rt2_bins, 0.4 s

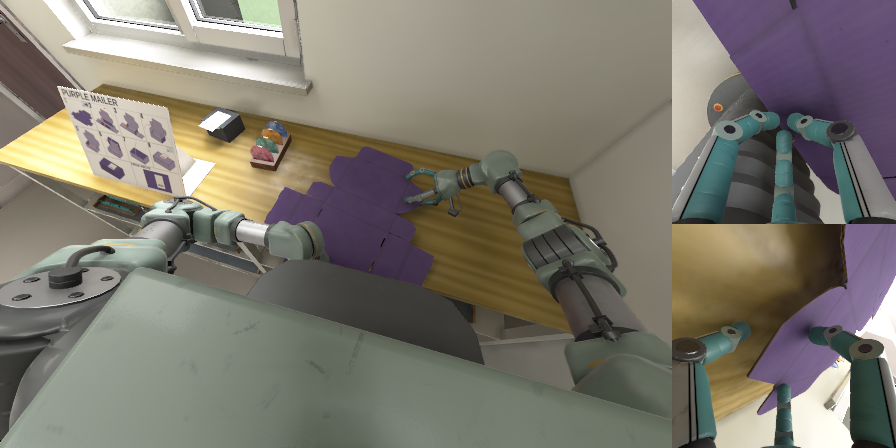R 613 -111 58, 1 70 -71, 1 71 70, 83, tips 0 -48 147, 32 19 147, -55 32 146. L 292 135 0, 9 -2 -100, 98 -20 9, 12, tips 0 13 146, 12 -7 146, -12 -7 147. Base. Head 15 59. Camera 90 17 660, 49 13 -86, 26 -97 0

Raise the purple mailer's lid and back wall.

0 129 131 125 128 128 128 134 128 137 128 126 127 128 131 127 128 128 128 128 128 128 128 225 128 129 128 128 128 128 128 128 128 128 128 128 128 128
